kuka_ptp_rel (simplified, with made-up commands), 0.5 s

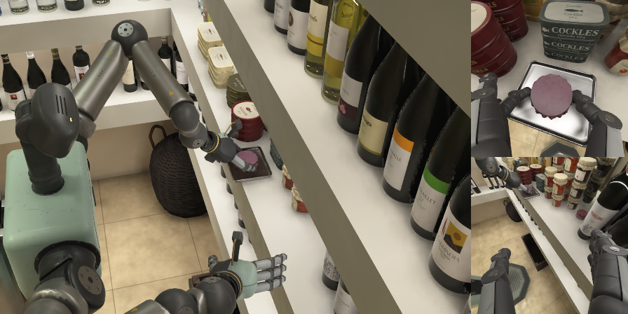R joints 36 123 -21 134 -16 37 -172, 433 -250 197, 46 68 -57, 86 -49 12, 126, tips 0 -75 145, 23 74 147, 0 74 147, -23 74 147. L joints 132 41 -129 130 -71 -28 -86, 579 268 27, 70 22 -68, 22 -97 -8, 65, tips 0 45 145, 23 -87 141, 0 -37 147, -23 -87 141. Torso joints 874. Camera 196 -973 1148, 21 73 -65, 96 -26 2

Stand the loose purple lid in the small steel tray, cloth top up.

R: PTP_REL {A1 -0.05, A2 -0.02, A3 0.03, A4 -0.02, A5 0.00, A6 -0.01, A7 -0.01}
L: GRIP(81.3)
L: SET_thumb({thumb_x 0.0, thumb_y 5.0, thumb_z 0.1})
L: SET_index({index_x 0.0, index_y -11.0, index_z -8.9})
L: SET_middle({middle_x 0.0, middle_y -10.9, middle_z 0.3})
L: SET_ring({ring_x 0.0, ring_y -11.0, ring_z -8.9})
